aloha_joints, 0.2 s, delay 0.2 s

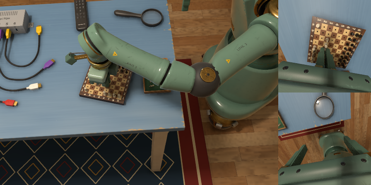R joints 141 4 -89 104 -94 104 -113, 409 54 914, 0 0 -100, 0 -100 0, 110. L joints 108 40 -71 67 128 -130 56, 679 324 822, 0 0 -100, -29 -96 0, 4. Torso joints 104. Camera 583 780 1600, -1 -47 -88, -100 6 -2
[1.888, 0.696, -1.246, 1.174, 2.227, -2.267, 0.980, 0.04, 2.467, 0.070, -1.559, 1.817, -1.634, 1.808, -1.975, 1.00, 0.104]

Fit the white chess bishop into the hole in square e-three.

[1.873, 0.698, -1.242, 1.180, 2.211, -2.252, 0.972, 0.00, 2.467, 0.070, -1.559, 1.817, -1.634, 1.808, -1.976, 1.00, 0.104]
